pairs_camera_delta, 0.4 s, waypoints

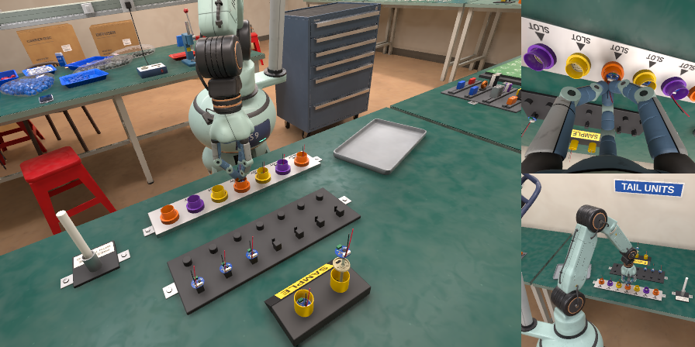R -51 -3 667, 10 86 49, 97 -20 15, 1, tips 0 -8 146, 8 5 147, -7 3 146. Base. Camera 439, -9 -82 -57

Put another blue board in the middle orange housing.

position x=+0 y=+3 z=+2 grip=-1 thumb thumb_x=+0 thumb_y=+2 thumb_z=+0 index index_x=-2 index_y=+0 index_z=+0 middle middle_x=+2 middle_y=-1 middle_z=-1 | base forward=+0 left=+0 turn_left=+0.0
